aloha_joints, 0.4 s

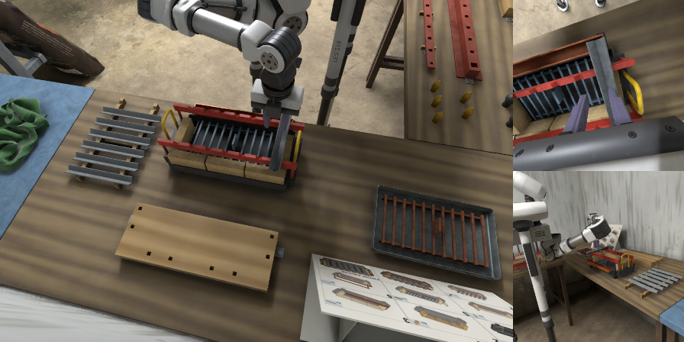R joints 51 109 -70 126 -63 94 -109, 575 107 158, 0 0 -100, -14 99 0, 33. Torso joints 514. Base. Camera 1013 267 770, -42 -22 -88, -41 91 -3
[0.886, 1.902, -1.229, 2.201, -1.105, 1.634, -1.894, 0.30, 0.514, 0.000, 0.000, 0.000]

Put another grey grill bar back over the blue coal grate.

[1.162, 1.863, -1.201, 2.217, -1.115, 1.671, -1.838, 0.30, 0.514, 0.000, 0.000, 0.000]
